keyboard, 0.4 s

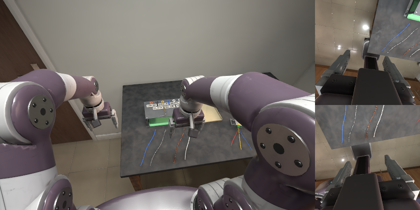R 104 491 310, 0 100 0, 99 0 16, 94. L -234 532 368, 0 100 0, 99 0 16, 94. Base. Camera 1634, 0 73 68, 100 0 0

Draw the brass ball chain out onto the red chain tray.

R> d1 L> d1 B 7 -122 11.2
